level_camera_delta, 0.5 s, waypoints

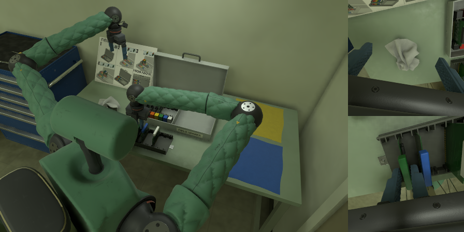R -153 888 877, 0 100 0, 94 0 -34, 18. L -297 675 1245, 0 100 0, 73 0 -69, 110. Base. Camera 1835, 2 68 73, 100 -3 0

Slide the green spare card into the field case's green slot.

R500508500500500500482 L500500500500500500500
